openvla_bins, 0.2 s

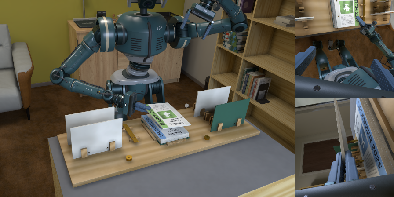R 1 53 1321, 92 29 -27, -15 89 44, 5. L 217 -318 1321, -41 89 22, -89 -34 -29, 110. Base. Camera 1609, 6 -88 -48

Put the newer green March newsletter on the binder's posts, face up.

127 137 133 126 127 130 1 128 128 128 128 128 128 255 128 128 128
